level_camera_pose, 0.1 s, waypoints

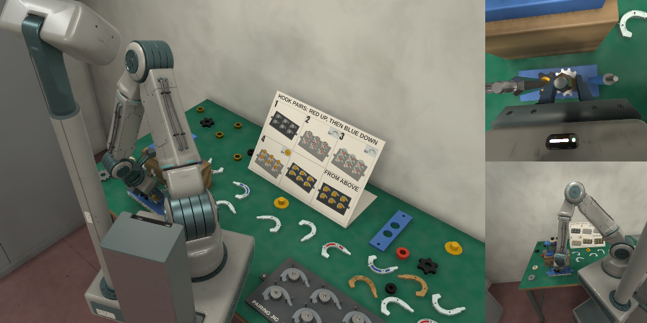R -295 1086 1100, 33 87 37, 74 1 -67, 36. Base. Camera 1971, -1 66 75, 100 1 0
R426771525533587537574501433036 B500500500

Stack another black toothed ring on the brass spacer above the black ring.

R427768525534586537574500433036 B500500501
